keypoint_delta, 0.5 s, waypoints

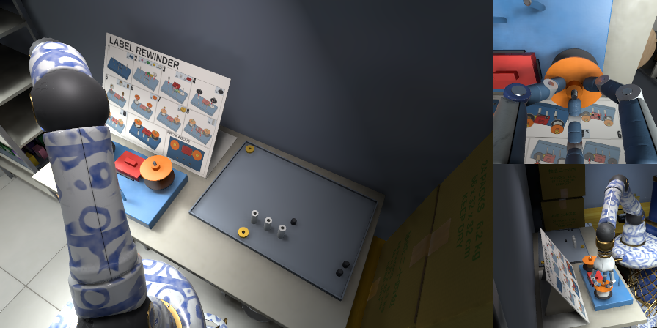R -403 646 584, 1 100 0, -55 0 84, 26, tips 0 -22 146, 18 10 146, -17 10 146. Camera 756, 3 79 61, 100 -4 0

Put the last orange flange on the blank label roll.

R505478498503500496497500503t500501499i498499499m503499499
